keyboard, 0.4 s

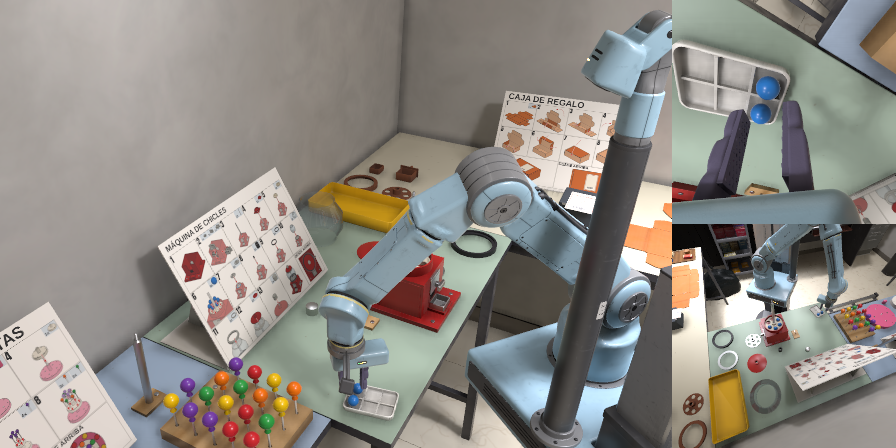R 21 857 862, 0 100 -1, -98 0 -21, 28. Base. Camera 918, 0 50 86, 100 0 0

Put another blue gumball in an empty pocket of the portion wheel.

> d3 f12
